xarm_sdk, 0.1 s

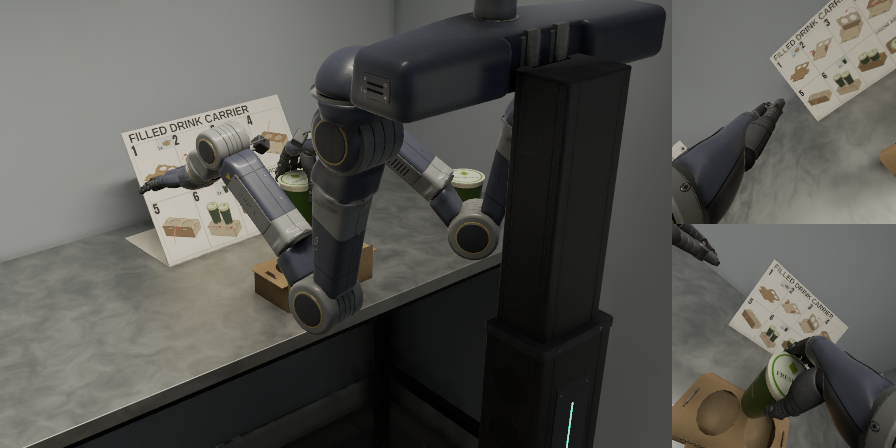R 495 22 1060, 18 1 -98, 98 5 18, 80, tips 15 3 126, 22 101 126, 4 95 126, -13 94 122, -28 96 107. L 511 256 1057, 18 1 -98, -98 -5 -18, 28, tips 56 -104 74, 27 -143 97, 4 -150 106, -17 -145 97, -40 -123 86. Base. Camera -811 948 1727, 71 -56 -42, -62 -79 -1
right.set_servo_cartesian([494.8, 21.8, 1060.3, 169.8, -0.3, 92.9])
right.set_gripper_position(712)
right.move_thumb(14.7, 2.6, 125.8)
right.move_index(21.6, 101.2, 125.6)
right.move_middle(3.8, 94.8, 126.1)
right.move_ring(-13.2, 94.1, 121.8)
right.move_little(-27.8, 95.9, 106.7)
left.set_servo_cartesian([511.2, 256.0, 1057.0, -169.8, 0.0, -86.9])
left.set_gripper_position(248)
left.move_thumb(56.0, -103.8, 74.4)
left.move_index(26.8, -143.5, 97.0)
left.move_middle(4.2, -150.1, 106.2)
left.move_ring(-17.4, -144.6, 97.4)
left.move_little(-40.1, -122.7, 85.6)
base.move(0.0, 0.0, 0.0)

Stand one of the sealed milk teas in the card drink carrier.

right.set_servo_cartesian([473.3, 49.9, 1060.7, 170.0, -0.3, 93.0])
right.set_gripper_position(578)
right.move_thumb(15.9, 31.3, 124.8)
right.move_index(20.5, 84.0, 128.8)
right.move_middle(4.4, 84.8, 125.2)
right.move_ring(-12.8, 93.0, 121.9)
right.move_little(-27.8, 96.0, 106.9)
left.set_servo_cartesian([511.0, 256.0, 1057.1, -169.8, -0.1, -86.9])
left.move_thumb(56.0, -104.2, 74.6)
left.move_index(26.7, -143.4, 97.1)
left.move_middle(4.2, -153.0, 102.4)
